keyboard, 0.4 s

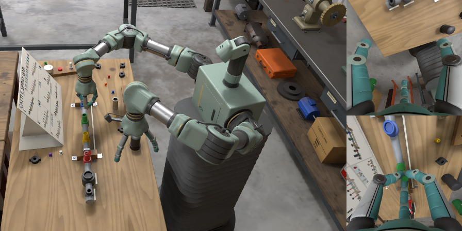R -256 1123 1153, 1 100 0, 89 0 -46, 5, tips 0 -9 146, 10 6 146, -9 5 146. L -21 941 783, 0 100 0, -39 0 92, 142, tips 0 82 147, 71 -41 147, -71 -41 147. Base. Camera 2154, 9 70 71, 99 -13 0

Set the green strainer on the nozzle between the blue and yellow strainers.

R> a5 f12 s10 x5 middle -1 -1 1 L> s1
